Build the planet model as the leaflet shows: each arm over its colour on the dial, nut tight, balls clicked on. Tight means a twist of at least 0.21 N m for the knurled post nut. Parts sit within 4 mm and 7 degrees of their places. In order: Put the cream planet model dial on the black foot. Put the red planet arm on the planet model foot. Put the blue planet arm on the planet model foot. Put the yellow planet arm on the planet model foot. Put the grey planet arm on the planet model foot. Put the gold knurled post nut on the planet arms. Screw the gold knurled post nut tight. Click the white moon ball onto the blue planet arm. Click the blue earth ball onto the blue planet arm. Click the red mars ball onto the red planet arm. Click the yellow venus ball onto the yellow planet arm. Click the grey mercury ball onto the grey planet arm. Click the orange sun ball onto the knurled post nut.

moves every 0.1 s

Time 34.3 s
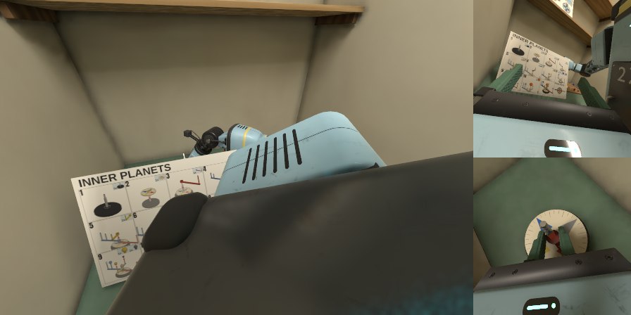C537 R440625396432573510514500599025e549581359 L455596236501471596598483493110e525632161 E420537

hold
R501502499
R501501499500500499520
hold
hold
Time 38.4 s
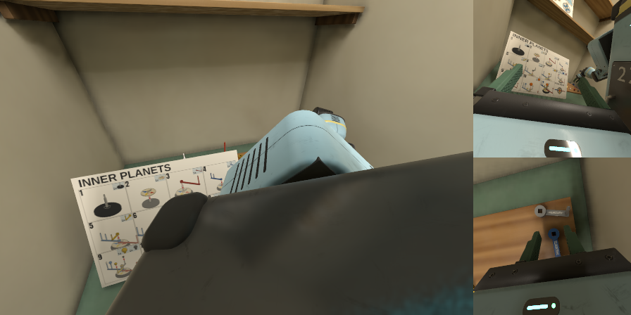C537 R582626447484587546595500533045e573580346 L455597236501471596598482493110e525632161 E420537

hold
hold
hold
R499509502
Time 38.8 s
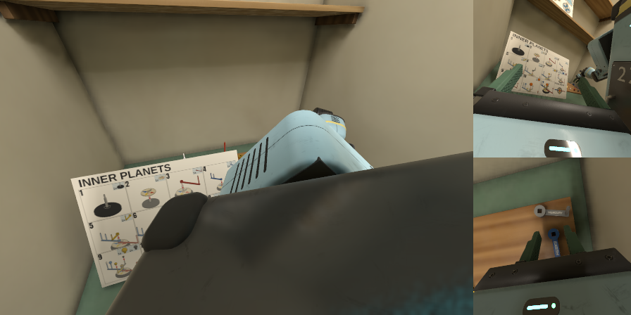C537 R582627447484587546595500533045e573580346 L455597236501471596598483493110e525632161 E420537

R498519503
R498522502
R499519501
R500511500
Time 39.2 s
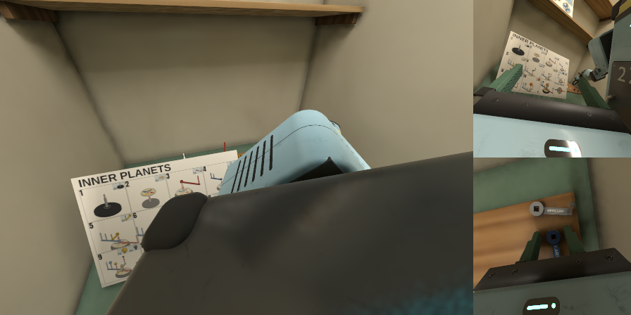C537 R582635448484587546595500532045e570582348 L455597236501471596598483493110e525632161 E420537

hold
hold
R500500500500500500460
R500500500500500500460
R500500500500500500460
